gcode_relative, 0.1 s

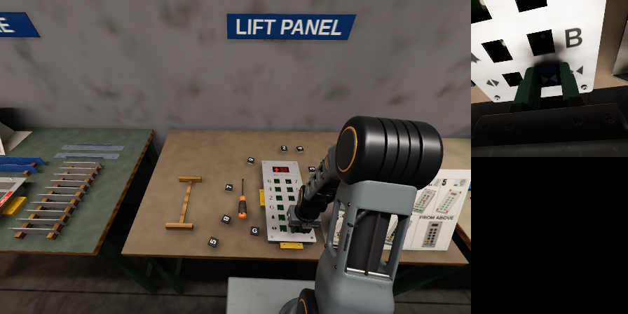R 365 -40 54, 1 1 -100, 1 -100 -1, 29. Base. Camera 20 170 758, 70 3 -72, 4 -100 0

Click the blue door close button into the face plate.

G91 G1 X0.0 Y0.0 Z0.0 A0.0 B0.0 C0.0 S43.7
